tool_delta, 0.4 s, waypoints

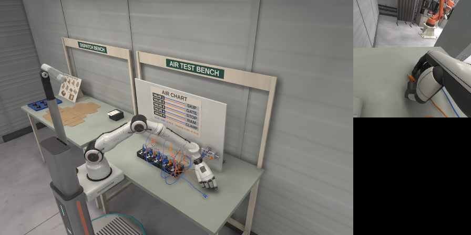R 230 1209 1284, 35 93 10, 26 0 -97, 14, tips 24 42 154, 24 92 157, 9 61 105, -14 57 94, -30 55 85. Base. Camera 2063, -1 46 89, 100 2 0

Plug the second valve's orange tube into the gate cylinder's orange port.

R498500508500500500499t500500501i500499500m500500500r500501500l500500500 B500500500
